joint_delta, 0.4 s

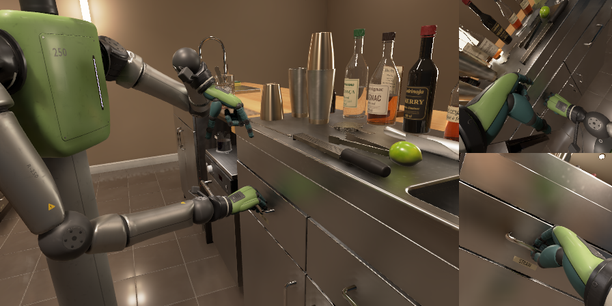R joints 18 -2 -60 69 -74 -12 104, 489 230 72, 40 57 -72, 64 38 66, 0, tips 16 48 121, 22 58 125, 5 40 119, -11 45 119, -27 54 110. L joints 47 41 -48 138 34 -111 69, 428 155 327, 0 0 -100, -100 -9 0, 72, tips 15 13 123, 15 -106 123, 6 -44 74, -10 -40 66, -21 -39 60. Camera 599 -641 528, -21 93 -30, 98 20 -6

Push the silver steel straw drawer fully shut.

R501505494512517492487531t499474502i499513500m499533506r499520502l499516500 L500500500500500500500501t500500500m500500500r500500500l500500500
